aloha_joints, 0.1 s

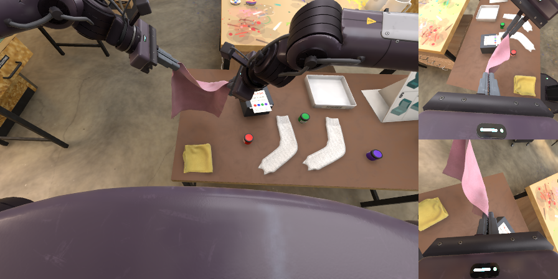R joints 108 43 -104 122 -56 -18 92, 509 -48 264, 53 31 -79, 84 -34 43, 2. L joints 116 61 -112 110 -43 24 -114, 530 125 312, 25 -64 -73, -97 -16 -19, 2. Torso joints 746. Base. Camera 119 4 657, 45 2 -89, 5 -100 0
[2.026, 1.065, -1.956, 1.917, -0.749, 0.411, -1.990, 0.02, 1.881, 0.745, -1.812, 2.131, -0.976, -0.320, 1.606, 0.02, 0.746, 0.000, 0.000, 0.000]

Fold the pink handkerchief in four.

[2.015, 1.112, -1.968, 1.979, -0.738, 0.378, -1.997, 0.00, 1.943, 0.716, -1.828, 2.149, -1.052, -0.284, 1.601, 0.00, 0.746, 0.000, 0.000, 0.000]
